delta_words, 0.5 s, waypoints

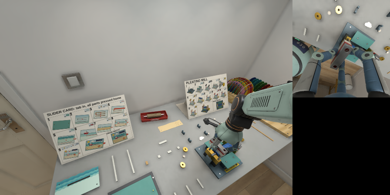R 341 501 280, 0 100 1, 92 0 38, 28, tips 0 -18 149, 20 14 148, -20 13 147. Base. Camera 668, 0 60 80, 100 0 0

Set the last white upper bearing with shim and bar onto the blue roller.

R right 18 down 15 away 7 tipright 1 close 14t500510496i498493499m502493498 B500500500
